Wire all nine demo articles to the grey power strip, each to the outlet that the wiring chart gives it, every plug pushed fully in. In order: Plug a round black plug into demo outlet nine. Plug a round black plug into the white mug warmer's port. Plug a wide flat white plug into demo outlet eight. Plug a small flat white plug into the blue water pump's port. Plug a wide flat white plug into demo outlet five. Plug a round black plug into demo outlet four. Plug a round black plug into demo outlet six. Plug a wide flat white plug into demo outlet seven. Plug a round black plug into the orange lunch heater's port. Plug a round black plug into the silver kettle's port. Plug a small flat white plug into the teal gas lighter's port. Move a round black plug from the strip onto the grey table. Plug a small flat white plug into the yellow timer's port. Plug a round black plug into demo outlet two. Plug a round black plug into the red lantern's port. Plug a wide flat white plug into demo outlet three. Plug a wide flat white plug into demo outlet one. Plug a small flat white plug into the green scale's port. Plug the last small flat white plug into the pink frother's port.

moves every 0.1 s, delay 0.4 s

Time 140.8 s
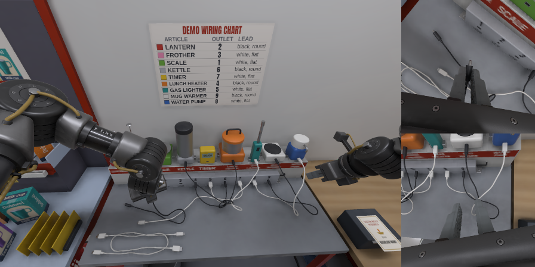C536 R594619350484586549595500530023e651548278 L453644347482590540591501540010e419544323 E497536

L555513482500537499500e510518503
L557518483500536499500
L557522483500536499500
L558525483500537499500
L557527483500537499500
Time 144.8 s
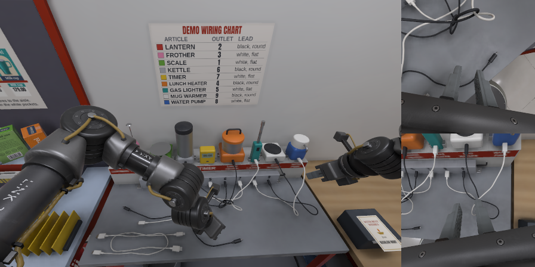C536 R594619350484586549595500530023e651548277 L510653326532589532572500430023e439559326 E497536

L469496506501465501500e528479493
L469496506501464501500e525482493
L469495506501465501500e518486494
L469496506501464501500e515484494
L468496507501465501500e510485495
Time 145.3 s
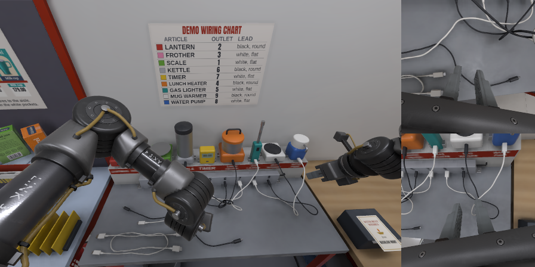C536 R594619350484586549595500530023e651548277 L495650328508589545598500483023e449553325 E497536

L469496506500465501500e502492498
L469497506500465501500e495497501
L469497506500464501500e498493499
L469500506501465501500e496494500
L470504506501466501500e489502503
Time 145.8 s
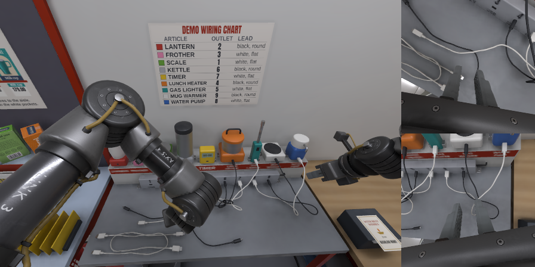C536 R594618350484586549595500530023e651548277 L480648331480588544591500541023e457544322 E497536

L470512506500466501500e485515506
L469520506500465501500
L469529506500466501500
L471534505500469501500
L478531504500475501500
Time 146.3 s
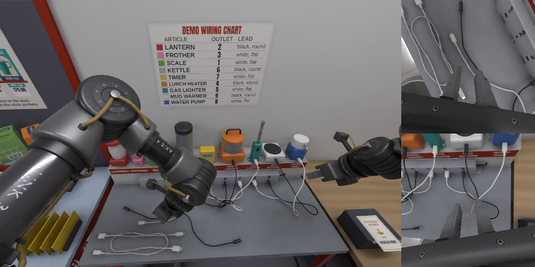C536 R594619350484586549595500530023e651548277 L466648334460587528557500582023e454543322 E497536

L485523503501483500500
L492512501501491500500
L497504500
hold
hold
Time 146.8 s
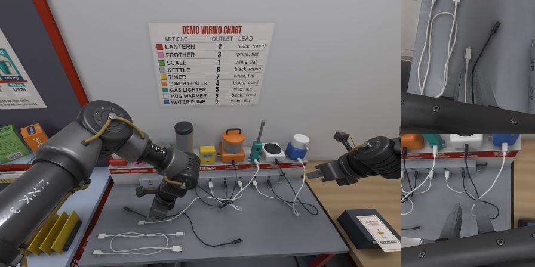C536 R594619350484586549595500530023e651548277 L451661336450586499500501600023e446557325 E497536

hold
L500500500
L499501500
L493505499500501500500
L486511499500502500500
L480516498500503500500
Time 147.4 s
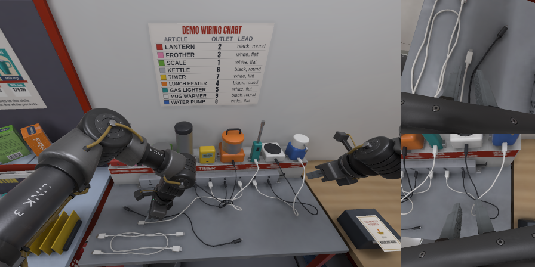C536 R594619350484586549595500530023e651548277 L449665337450586496492500600023e445561325 E497536

L479519499
L484518499500502500500
L491514500
L497511500
L500510499
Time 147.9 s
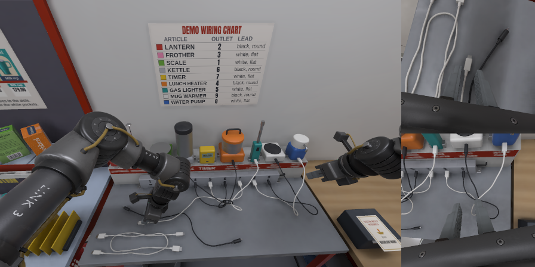C536 R594619350484586549595500530023e651548277 L443669336450586497495500600023e441563326 E497536

L500507499
L500503500
hold
L500500500500500500477
hold
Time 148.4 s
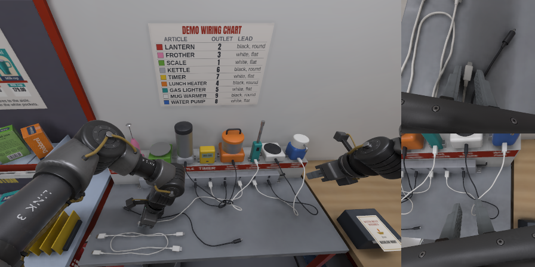C536 R594619350484586549595500530023e651548277 L440676336450586498496500600023e439568326 E497536

hold
hold
hold
hold
hold
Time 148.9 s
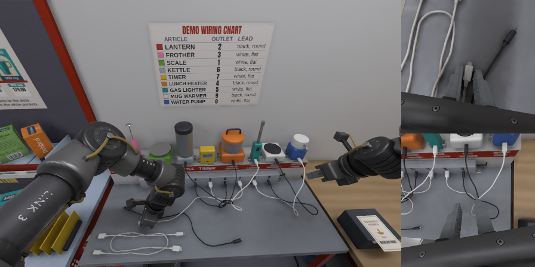C536 R594619350484586549595500530023e651548277 L440676336450586498496500600013e439569326 E497536

hold
L500489500e501489501
L502477501500501500500e500478501
L509462505500505500500e503466501
L519454510500511500500e510461499
L533455518500520501500e526463496
L545462524500526501500e537468493
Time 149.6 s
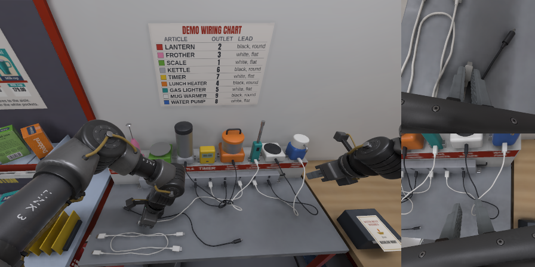C536 R594619350484586549595500530023e651548277 L440674336450586498496500600011e439568325 E497536

L551470526500531501500
L554471529500533501500
L552476528501533501500
L552480528501534501500e523490492
L551485528501535500500e512497496
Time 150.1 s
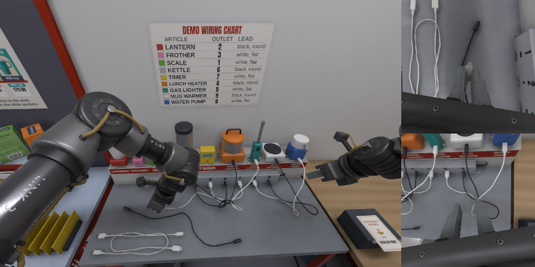C536 R594619350484586549595500530023e651548278 L454654344451586513525500597011e448551325 E497536

L550488528501535500500e505503499
L549491527502534500500e501507501
L548494526502534500500e497511503
L546495525502534500500e491514505
L542497523501532499500e489515506
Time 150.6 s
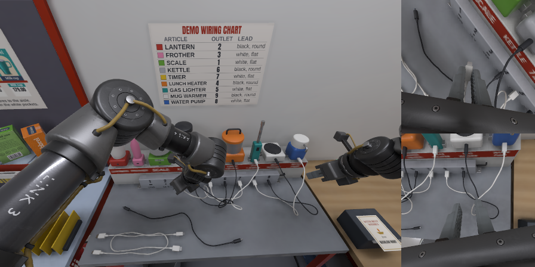C536 R594618351484586549595500530023e651548278 L480644358464585538574501567011e461544321 E497536

L532498519501525499500e489513505
L522499514501518499500e491510504
L511500507501509499500e493508503
hold
hold
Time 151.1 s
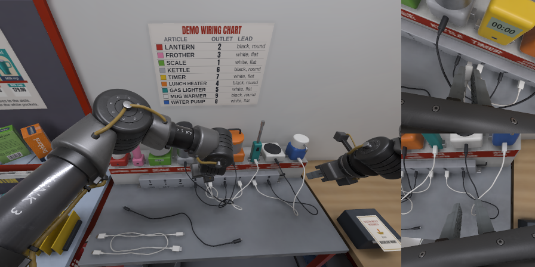C536 R594619350484586549595500530023e651548277 L502641371490584553598501518011e460549322 E497536

L500500500500500500500
L500500500
hold
L499502505499500500500
L498504514497500500500
L498507522496500500500
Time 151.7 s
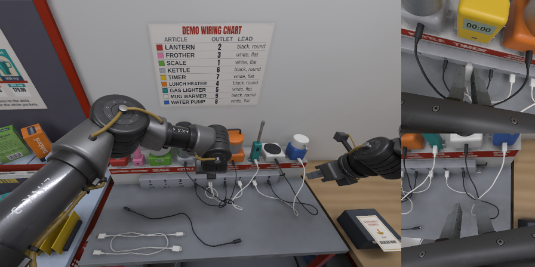C536 R594619350484586549595500530023e651548277 L507641373497584554600500506011e458552323 E497536

L499507525497500499500
L500505523498500499500e505514500
L499501518e503513501
L499500512
L499499509
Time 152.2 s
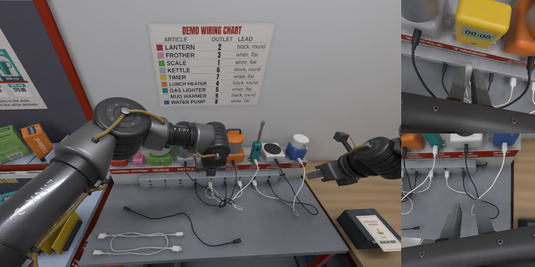C536 R594619350484586549595500530023e651548278 L506642378497586551600500506011e459554323 E497536

L499500508
L499500509
L498500511
L498500513
L499500514
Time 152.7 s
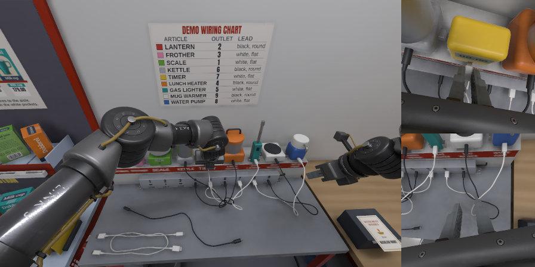C536 R594618350484586549595500530023e651548277 L506643386497587550600500506011e460559323 E497536

L499500511
hold
hold
L499500505501500500500
L500500501500500500511
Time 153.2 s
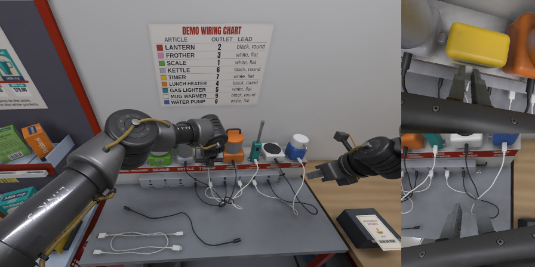C536 R594618351484586549595500530023e651548278 L506644389497588548600500506012e462560323 E497536

L500500500
hold
hold
L500498496
L500494489502500500500
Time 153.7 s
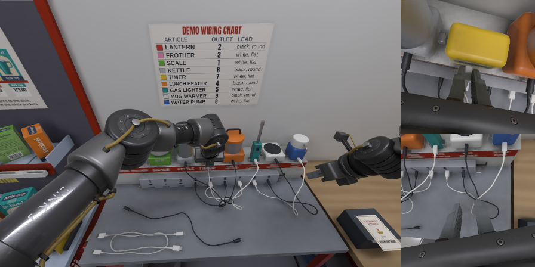C536 R594618351484586549595500530023e651548278 L506643388497588547600500506013e462559322 E497536

L501489479503501500500
L503486463505506500500
L507486450506513500500
L510497444505523500500
L512508446502530500500
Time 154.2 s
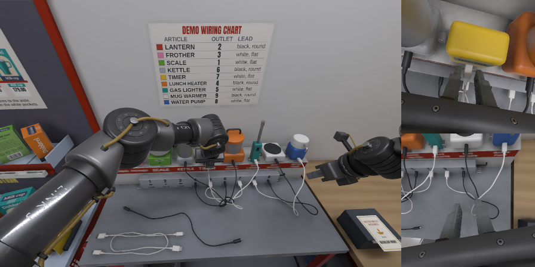C536 R594619350484586549595500530023e651548278 L506643386497587548600500506022e461558323 E497536

L513517448500534500500
L514519449500536499500e472506504
L515520448500537499500e475508503
L515519448500537499500
L515520448500536499500
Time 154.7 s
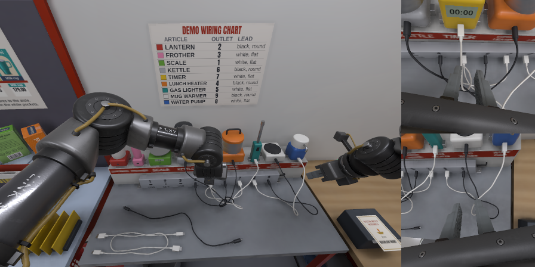C536 R594618351484586549595500530023e651548278 L510640364512583554598501479022e449551325 E497536

L514523448500536499500
L514530450500536499500
L513534455500533499500
L511533465500526499500
L508525476500517499500
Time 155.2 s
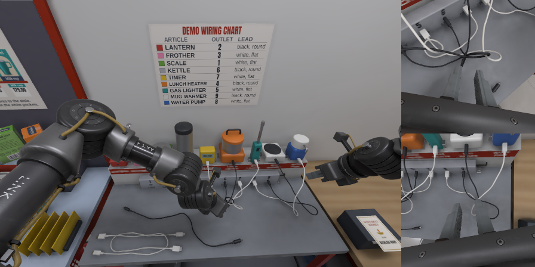C536 R594619350484586549595500530023e651548278 L517649339541583539568500427022e437557326 E497536

L504515488500509499500
L501506495
hold
hold
L506505502499499500500
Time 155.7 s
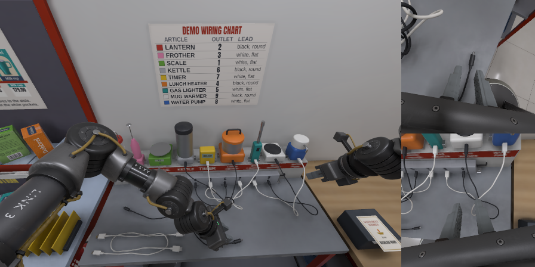C536 R594619350484586549595500530023e651548277 L523663320555582516527500404022e435571325 E497536

L514511504
L520517505500498500500e524513497
L521520505500498500500e524516496
L516517504500498500500
L509514502
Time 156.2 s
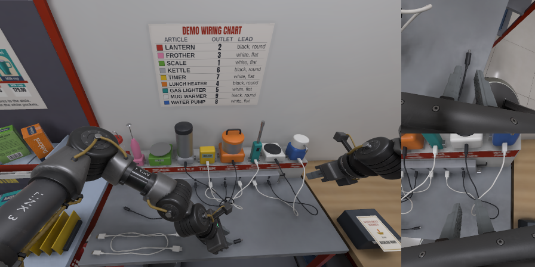C536 R594619350484586549595500530023e651548277 L524665319556582514524500403022e435573325 E497536

R499499500500499499500 L502511501
L500510499
R499500500500500500500 L499507500
L500503500
hold
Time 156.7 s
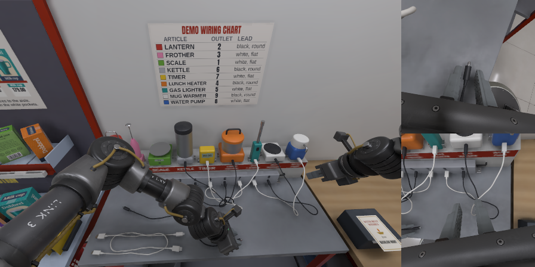C536 R594619350484586549595500530023e650548277 L532673321555582515527499404022e443579324 E497536

L500499499500500500477
hold
hold
hold
hold
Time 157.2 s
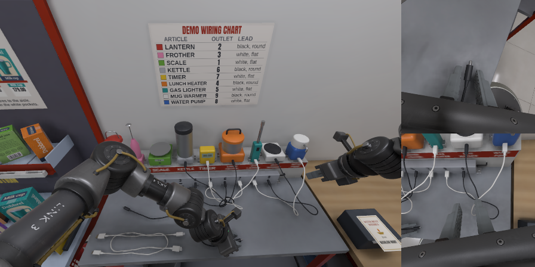C536 R594619350484586549595500530023e651548278 L532676321555582515527499404022e444582323 E497536

hold
L500490500
L498478501500499500500
L487466507500494500500
L475461514500488500500
L459469524500481500500e467472505
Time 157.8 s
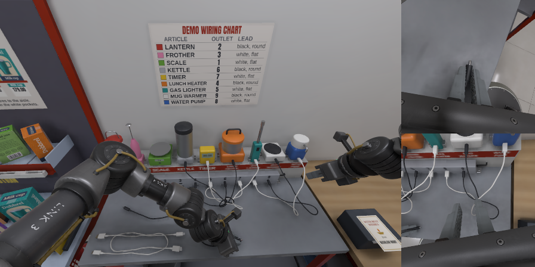C536 R594619350484586549595500530023e651548278 L532676321555582515527499404010e444582323 E497536

L448482529500476500500e464479502
L441492532500472500500e462487500
L441495532500472501500
L442496532500471501500
L442496533500469501500
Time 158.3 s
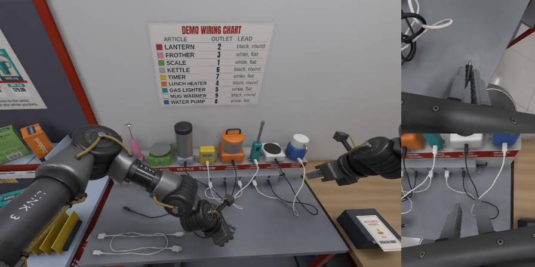C536 R594619351484586549595500530023e650548278 L524661326553582523540500409010e435570326 E497536

L442497532500468500500
L441499532501467501500
L440500532501466501500e490493498
L441502532500466501500e494494498
L444508531500468501500e496500498
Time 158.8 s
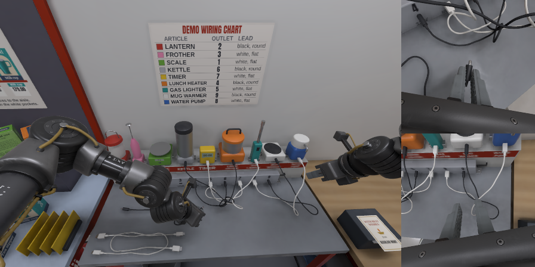C536 R594618350484586549595500530023e651548277 L498658339538582542575499434010e418565324 E497536

L451515528500471501500
L468521519500481501500
L485523510
L496517503500498500500
hold
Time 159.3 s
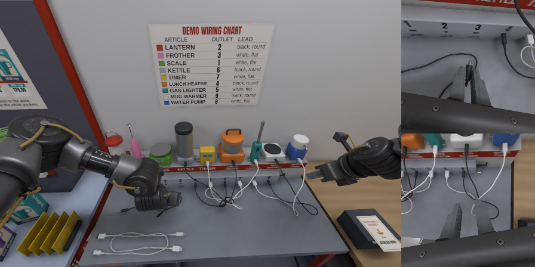C536 R594619351484586549595500530023e651548278 L469659355510582556599499484010e411563323 E497536

hold
hold
L500500500
hold
hold
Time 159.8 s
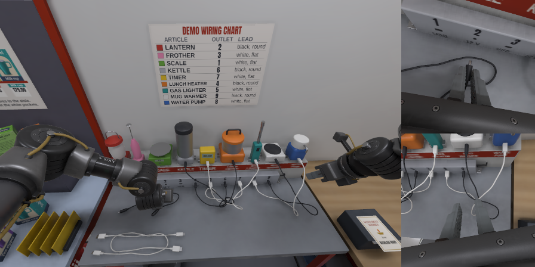C536 R594619350484586549595500530023e651548278 L458667361497582557600500506010e411570322 E497536

L500502506
L500506517
L500508523
R500500500 L499507524
L499504520
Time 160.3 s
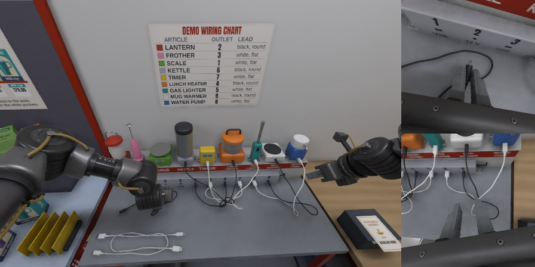C536 R594619350484586549595500530023e651548278 L458667361497582557600500506010e411570322 E497536

L499501515
L500499511
L500499509
L499499509
L499500510
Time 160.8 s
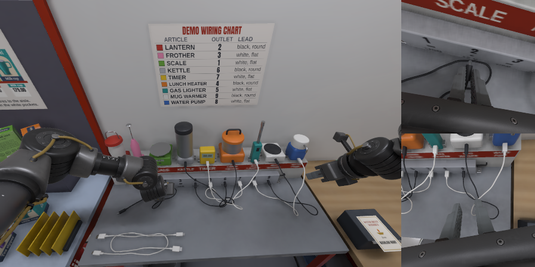C536 R594619350484586549595500530023e651548277 L457671371496582557600500506010e412572322 E497536

L499500512
L499500513
R500501502 L499500514
hold
hold
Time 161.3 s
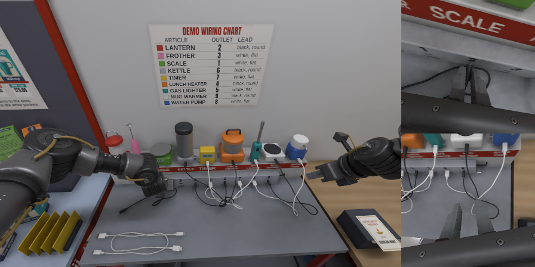C536 R594619351484586549595500530023e651548278 L457670375497583556600500506010e413572323 E497536

hold
L499500509
L500500505502500500500e503497501
L500500501500500500511
L500500500
hold
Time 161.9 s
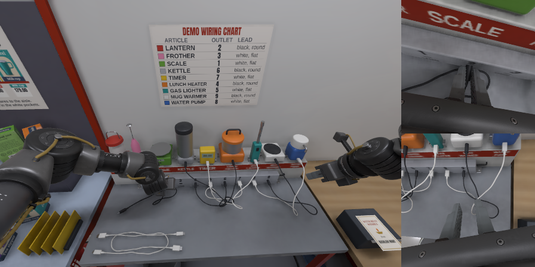C536 R594619351484586549595500530023e651548279 L457670377497583555600500506010e413572324 E497536

hold
L499498498
L500491493
L500480488
L499465481500496500500
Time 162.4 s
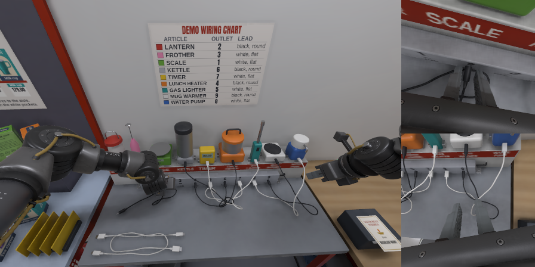C536 R594619350484586549595500530023e651548277 L457670375497584555600500506021e414571323 E497536

L495452478499490500500
L490446481498481500500e510462503
L485449487498472500500e521461503
L482461491498467500500e532460503
L481475493497465500500e534463501
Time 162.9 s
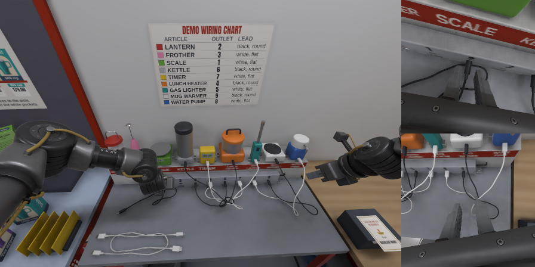C536 R594619350484586549595500530023e651548277 L457663371496583555600500507021e411566323 E497536

L479486493497464500500e534470500
L479493492498464499500e528483500
L479497492498464499500e523490500
L480499492498465499500e517495500
L480500493498465499500e514497500
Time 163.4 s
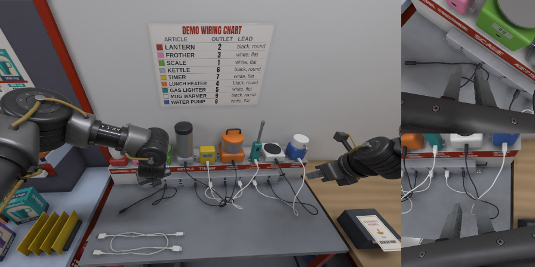C536 R594619350484586549595500530023e651548278 L451643365477585548590499544021e420547324 E497536

L481500493499465498500e509499500
L480500493499465498500e506499500
L481500492500466498500e503500500
L480503492500466498500e497506501
L480507492500466498500
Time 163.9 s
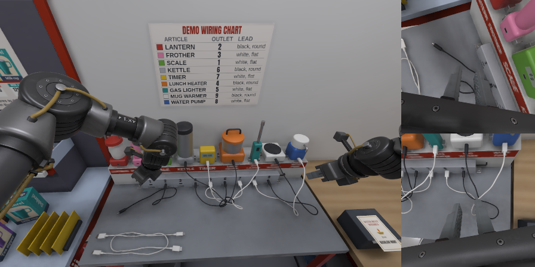C536 R594619350484586549595500530023e651548278 L441640361456587521544500590021e431542324 E497536

L480517492500466498500
L480528493500466498500
L481542493501468498500
L483549494501471498500
L488545495501478499500
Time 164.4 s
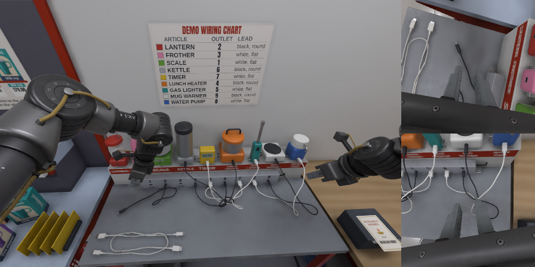C536 R594619350484586549595500530023e651548278 L431641357455589494486500599021e430544324 E497536

L492532496501486499500
L496517498
hold
L500500500500500500500
hold
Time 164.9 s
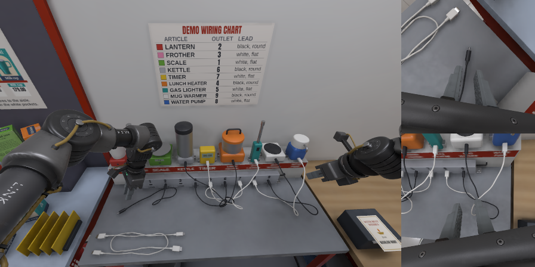C536 R594619350484586549595500530023e651548277 L423660354466590473439500579021e426564325 E497536

hold
hold
L495505496499501502500
L490511492498502503500
L486517488497503504500
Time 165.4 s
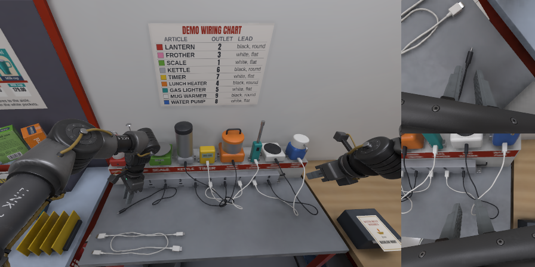C536 R594619350484586549595500530023e651548277 L422665353468590472435500576021e426568325 E497536

L486519489497503504500
L490518492497503504500
L494515496
L498511498
L500510499
